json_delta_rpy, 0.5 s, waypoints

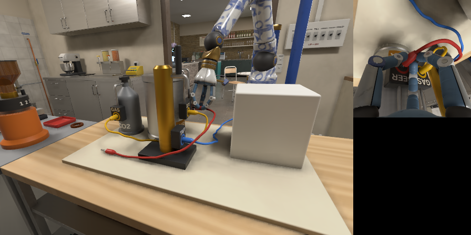R 460 -223 924, 28 -12 -95, 95 19 25, 14, tips 0 -18 146, 14 9 145, -8 8 144. Base. Camera 1080 -31 1114, -85 -41 -34, -42 91 -4

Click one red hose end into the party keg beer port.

{"arm": {"position": {"x": 0.5, "y": -1.0, "z": -0.3}, "rotation": {"roll": 0.5, "pitch": 0.0, "yaw": 0.0}, "grip": 0.00, "thumb": {"thumb_x": 0.0, "thumb_y": 25.0, "thumb_z": -15.0}, "index": {"index_x": -12.0, "index_y": -19.0, "index_z": -11.0}, "middle": {"middle_x": 6.2, "middle_y": -20.0, "middle_z": -10.2}}, "base": {"forward": 0.0, "left": -0.2, "turn_left": -0.1}}
